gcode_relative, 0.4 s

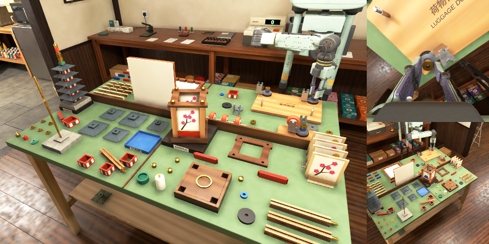R 572 27 74, 0 0 -100, -67 -75 0, 30. Base. Camera 1796 -100 642, -74 -38 -56, -43 90 -5

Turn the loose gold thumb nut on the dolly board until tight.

G91 G1 X-0.2 Y0.2 Z0.6 A0.2 B0.0 C49.8 S29.6
